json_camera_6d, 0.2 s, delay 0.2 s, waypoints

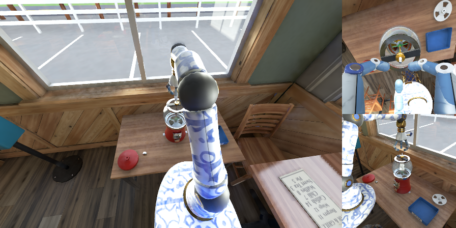R 34 -109 698, 0 67 74, 81 44 -39, 43, tips 0 -30 132, 26 15 133, -25 14 132. Base. Head -7 49. Camera 883, 0 -66 -75
{"arm": {"position": [0.034, -0.109, 0.698], "rotation": [0.589, -0.600, 0.541, 0.808, 0.442, -0.390], "gripper": 0.043, "thumb": [0.000, -0.030, 0.132], "index": [0.026, 0.015, 0.133], "middle": [-0.025, 0.014, 0.132]}, "base": [0.000, 0.000, 0.000], "head": [-0.121, 0.849]}

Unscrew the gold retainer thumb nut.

{"arm": {"position": [0.038, -0.086, 0.725], "rotation": [0.631, -0.581, 0.515, 0.776, 0.476, -0.414], "gripper": 0.043, "thumb": [0.000, -0.030, 0.131], "index": [0.026, 0.015, 0.133], "middle": [-0.025, 0.015, 0.132]}, "base": [0.000, 0.000, -0.001], "head": [-0.122, 0.849]}
